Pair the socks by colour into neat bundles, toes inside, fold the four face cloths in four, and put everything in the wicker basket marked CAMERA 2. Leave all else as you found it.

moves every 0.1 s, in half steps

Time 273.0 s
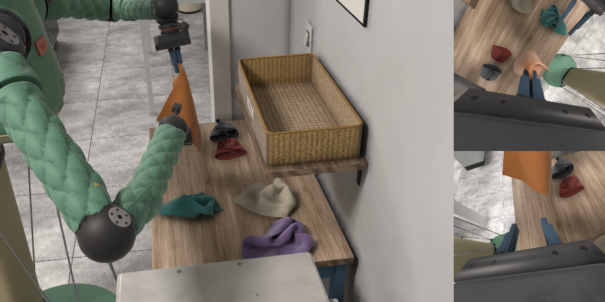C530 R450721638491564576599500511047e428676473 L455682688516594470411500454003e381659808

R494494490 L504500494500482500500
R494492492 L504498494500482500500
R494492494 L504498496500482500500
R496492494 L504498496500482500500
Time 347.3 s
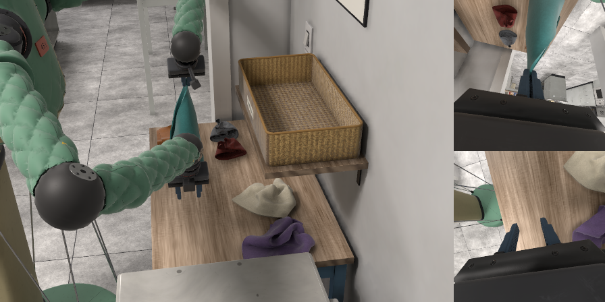C530 R464731581496593537599500511045e420635452 L462680662493579561401500489002e460605751

hold
hold
hold
hold
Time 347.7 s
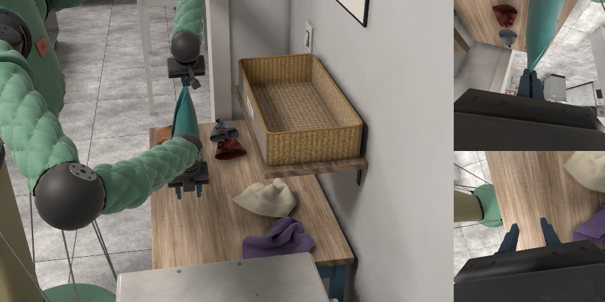C530 R464731581496593537599500511045e420635452 L462680662493579561401500489002e460605751

hold
hold
hold
hold
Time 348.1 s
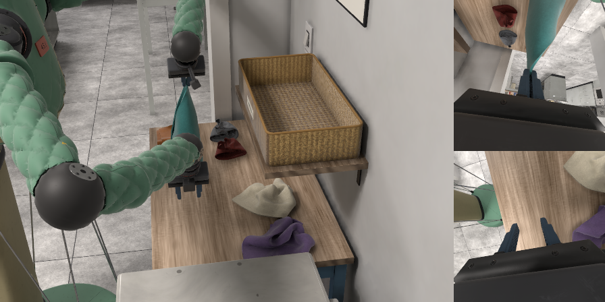C530 R464731581496593537599500511045e420635452 L462680662493579561401500489002e460605751

hold
hold
hold
hold
